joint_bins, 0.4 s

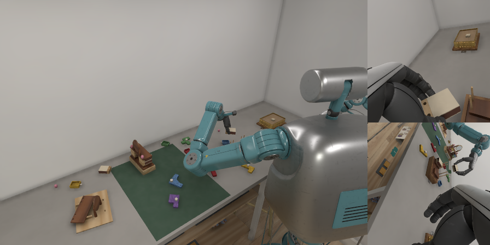R joints 31 79 -13 128 104 -62 -62, 428 -275 157, 42 1 -91, -2 100 0, 49, tips 15 15 124, 21 79 125, 4 79 125. L joints 41 49 -14 119 71 -82 28, 490 224 144, -11 -36 -93, -95 32 -1, 35, tips 16 -21 124, 21 -71 126, 4 -71 125. Torso joints 236. Base. Camera -548 667 844, 84 -16 -51, -18 -98 1

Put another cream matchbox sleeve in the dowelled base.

128 128 128 128 128 128 128 131 128 128 128 128 128 128 128 128 128 151 108 106 112 152 117 84 52 128 128 128 128 128 128 128 128 128 128 128 128 128
